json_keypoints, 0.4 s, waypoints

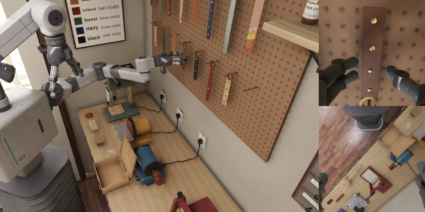R 338 38 775, 0 0 -100, 0 100 0, 126, tips 0 -75 146, 12 74 147, -12 74 147. L 608 660 645, 72 70 0, -70 72 0, 39, tips 0 29 145, 12 -28 147, -12 -28 147. Camera 891 -556 1232, -26 76 -60, 94 33 1
{"right": {"points": [338.2, 38.2, 895.4, 338.1, -35.0, 775.5, 338.0, 111.1, 775.3], "thumb": [0.0, -74.9, 145.6], "index": [11.5, 73.6, 146.7], "middle": [-11.5, 73.6, 146.7]}, "left": {"points": [522.3, 576.7, 645.6, 587.7, 681.5, 645.3, 628.9, 639.2, 645.3], "thumb": [0.0, 28.6, 145.2], "index": [11.5, -27.5, 146.6], "middle": [-11.5, -27.6, 146.6]}}

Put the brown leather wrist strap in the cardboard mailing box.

{"right": {"points": [338.4, 38.0, 895.4, 338.4, -35.0, 775.4, 338.2, 111.1, 775.4]}, "left": {"points": [524.5, 576.1, 645.5, 593.3, 677.5, 645.2, 627.8, 642.0, 645.2], "thumb": [0.0, 24.6, 145.2], "index": [11.5, -22.5, 146.6], "middle": [-11.5, -22.5, 146.6]}}
